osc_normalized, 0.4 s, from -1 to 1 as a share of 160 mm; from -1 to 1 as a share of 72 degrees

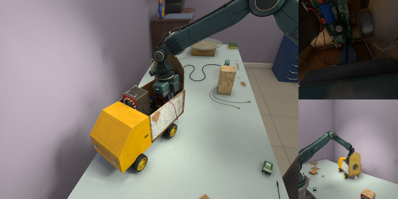R 325 -417 144, -6 16 -98, -93 -36 0, 3. Camera 634 40 576, -35 -74 -58, -88 47 -8

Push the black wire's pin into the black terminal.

[0.001, -0.008, -0.017, 0.000, 0.000, 0.000, 1.00]
